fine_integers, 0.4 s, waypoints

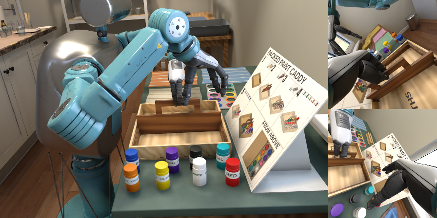R 483 -364 223, 0 0 -100, 82 57 0, 96, tips 15 -12 123, 21 106 124, 4 106 125. L 411 -187 131, 3 -8 -100, -7 99 -8, 2, tips 16 -37 124, 21 -53 126, 6 -55 125. Base. Camera 425 -1063 518, -6 90 -42, 100 4 -7
48258,-36356,22319,14484,27866,-40,9600,1512,-1204,12308,2121,10565,12424,406,10634,12532,41102,-18685,13121,-1103,31101,-1200,163,1592,-3701,12440,2122,-5276,12609,624,-5451,12504,0,0,0

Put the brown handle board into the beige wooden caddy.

48293,-36376,22292,14486,27871,-34,9600,1500,-1198,12309,2123,10560,12426,403,10630,12534,41156,-18705,12676,-1112,31107,-1145,0,2148,-7124,10729,1866,-2876,11304,510,-4191,11817,-6,-19,1
